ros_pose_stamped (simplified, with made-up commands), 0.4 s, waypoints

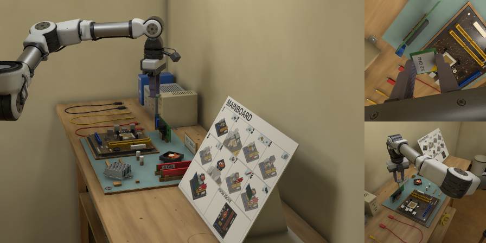R 744 189 182, 1 1 -100, -56 -83 -1, 30. Camera 226 -1751 728, 29 91 -31, 95 -30 0
pose: {position: {x: 0.7435, y: 0.1890, z: 0.1822}, orientation: {x: -0.957, y: 0.291, z: -0.002, w: 0.005}}
gripper: {position: 0.0302}

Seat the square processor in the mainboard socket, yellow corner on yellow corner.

pose: {position: {x: 0.6799, y: 0.2010, z: 0.1241}, orientation: {x: -0.816, y: 0.578, z: 0.001, w: 0.000}}
gripper: {position: 0.0275}
